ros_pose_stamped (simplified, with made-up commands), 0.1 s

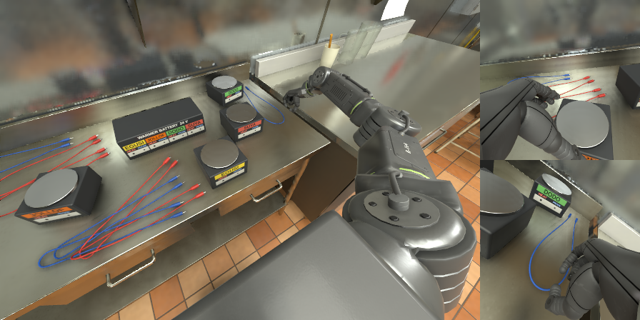R 578 -558 94, 1 15 -99, 100 -6 0, 10, tips 15 23 91, 15 55 92, 5 37 62, -8 34 55, -18 33 50. L 561 360 211, 20 -50 -84, -94 -34 -3, 81, tips 13 10 103, 18 -89 104, 3 -90 105, -11 -90 102, -24 -88 86. Base. Head -30 51. Camera 119 -39 554, 54 -32 -78, -51 -86 0
right_pose: {position: {x: 0.5778, y: -0.5576, z: 0.0937}, orientation: {x: -0.725, y: -0.684, z: -0.054, w: 0.052}}
right_gripper: {position: 0.0098}
right_thumb: {thumb_x: 0.0146, thumb_y: 0.0235, thumb_z: 0.0907}
right_index: {index_x: 0.0145, index_y: 0.0553, index_z: 0.0920}
right_middle: {middle_x: 0.0055, middle_y: 0.0365, middle_z: 0.0623}
right_ring: {ring_x: -0.0082, ring_y: 0.0338, ring_z: 0.0553}
right_little: {little_x: -0.0181, little_y: 0.0327, little_z: 0.0499}
left_pose: {position: {x: 0.5612, y: 0.3601, z: 0.2112}, orientation: {x: 0.782, y: -0.556, z: 0.239, w: 0.152}}
left_gripper: {position: 0.0806}
left_thumb: {thumb_x: 0.0127, thumb_y: 0.0103, thumb_z: 0.1033}
left_index: {index_x: 0.0177, index_y: -0.0890, index_z: 0.1043}
left_middle: {middle_x: 0.0034, middle_y: -0.0895, middle_z: 0.1052}
left_ring: {ring_x: -0.0105, ring_y: -0.0901, ring_z: 0.1021}
left_little: {little_x: -0.0237, little_y: -0.0879, little_z: 0.0857}
base: {forward: 0.0000, left: 0.0000, turn_left: 0.000}
head: {pan: -0.530, tilt: 0.894}

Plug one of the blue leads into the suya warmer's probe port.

right_pose: {position: {x: 0.5887, y: -0.5499, z: 0.0437}, orientation: {x: -0.704, y: -0.707, z: -0.050, w: 0.049}}
right_gripper: {position: 0.0101}
right_thumb: {thumb_x: 0.0147, thumb_y: 0.0231, thumb_z: 0.0908}
right_middle: {middle_x: 0.0054, middle_y: 0.0365, middle_z: 0.0627}
right_ring: {ring_x: -0.0082, ring_y: 0.0338, ring_z: 0.0552}
right_little: {little_x: -0.0180, little_y: 0.0327, little_z: 0.0499}
left_pose: {position: {x: 0.5609, y: 0.3601, z: 0.2113}, orientation: {x: 0.781, y: -0.556, z: 0.239, w: 0.153}}
